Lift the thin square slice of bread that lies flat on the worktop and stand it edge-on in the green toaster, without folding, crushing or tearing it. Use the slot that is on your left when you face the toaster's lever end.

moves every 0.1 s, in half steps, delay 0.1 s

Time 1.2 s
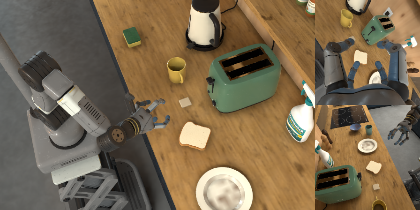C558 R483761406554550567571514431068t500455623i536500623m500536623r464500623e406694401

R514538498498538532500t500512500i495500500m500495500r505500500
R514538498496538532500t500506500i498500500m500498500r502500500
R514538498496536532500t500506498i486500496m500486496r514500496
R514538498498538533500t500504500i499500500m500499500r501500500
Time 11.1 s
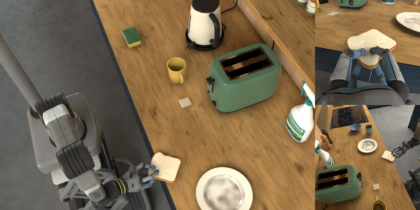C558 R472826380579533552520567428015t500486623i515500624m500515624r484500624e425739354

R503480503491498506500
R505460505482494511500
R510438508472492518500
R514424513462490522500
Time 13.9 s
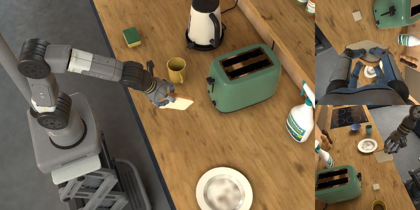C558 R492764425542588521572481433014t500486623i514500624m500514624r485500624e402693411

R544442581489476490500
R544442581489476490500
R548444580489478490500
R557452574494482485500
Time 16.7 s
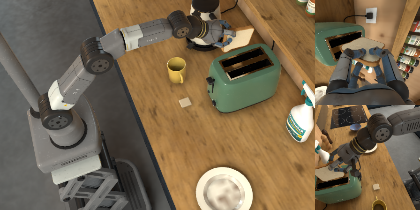C558 R545743471575559531565443450014t500487623i514500624m500514624r486500624e438712428

R501506498
R508520498499502498500
R516534498500504500500
R518542499500504500500
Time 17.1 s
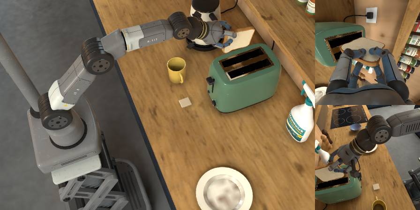C558 R546745471575559530565443450014t500487623i514500624m500514624r486500624e439713428

R520546499500504500500
R520548499500504500500
R516548500
R515548500
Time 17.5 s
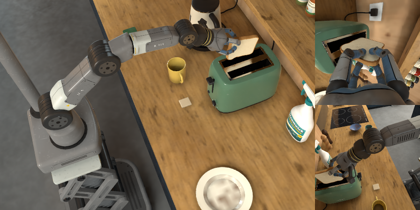C558 R551755471576559528564443448014t500487623i514500624m500514624r486500624e443718430

R513550501
R511548501
R504542501
R500534500
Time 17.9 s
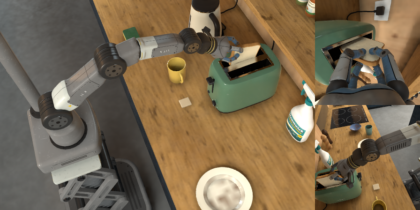C558 R554766472576559528564443448014t500487623i514500624m500514624r486500624e447723431

R498524499
R498516499
R499508498
hold
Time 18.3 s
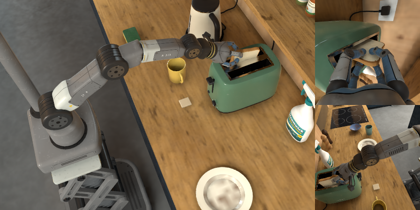C558 R554773472576559528563443448014t500487623i514500624m500514624r486500624e448725432

hold
R497496497
hold
hold
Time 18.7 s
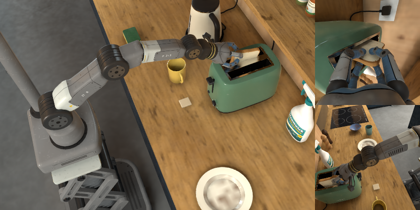C558 R554773472576559528564443448014t500487623i514500624m500514624r486500624e448725432

Rt500491500i507500499m500507499r493500499
Rt500490500
hold
Ri506500500m500505500r495500500
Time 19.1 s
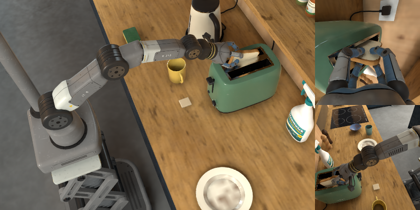C558 R554773472576559528564443448024t500480623i518500623m500518623r482500623e448725432

hold
hold
Ri501500500
hold
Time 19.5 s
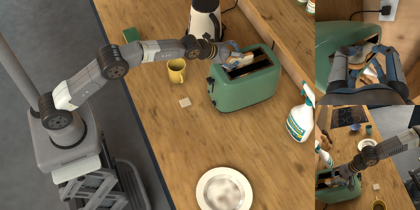C558 R554773472576559528564443448032t500477623i523500623m500522623r478500623e448725432

Rm500501500
hold
hold
R488478495t500488500i512500500m500512500r487500500
R477460490t500482500i518500500m500518500r481500500
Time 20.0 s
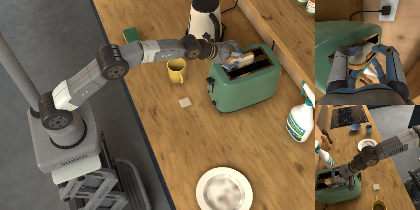C558 R554773472576559528564443448033t500477623i523500623m500523623r477500623e448725432

R456446481499500504500i517500500m500517500
R437442473496500509500t500491500
R423442468495500514500
R421448467494500516500
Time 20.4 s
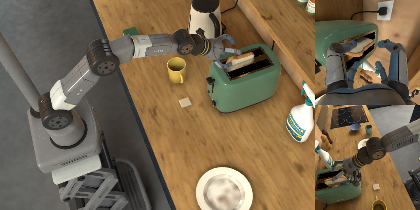C558 R546763469574561527565444449067t500460623i540500623m500540623r460500623e440715429

R430456469494500516500
R441464474495500514500
R458472480496500509500
R472480487498500507500
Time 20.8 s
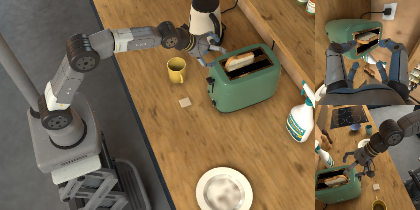C558 R531754463568570525571449451070t500459623i542500623m500542623r458500623e429704424

R483490492
hold
hold
hold
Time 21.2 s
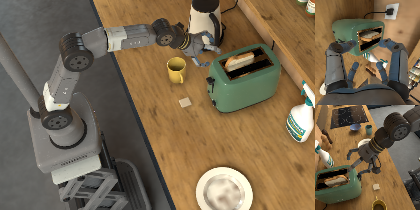C558 R527752461565572524572451451070t500459623i542500623m500542623r458500623e426702423

hold
hold
hold
hold
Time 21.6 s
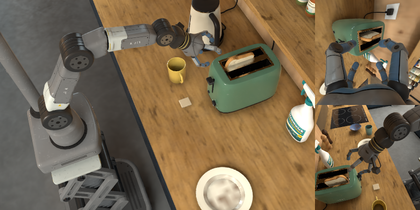C558 R528752461565572524572451451070t500459623i542500623m500542623r458500623e426702423

hold
hold
hold
hold
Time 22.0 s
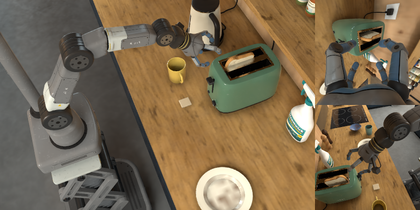C558 R528752461565572524572451451070t500459623i542500623m500542623r458500623e426702423

done
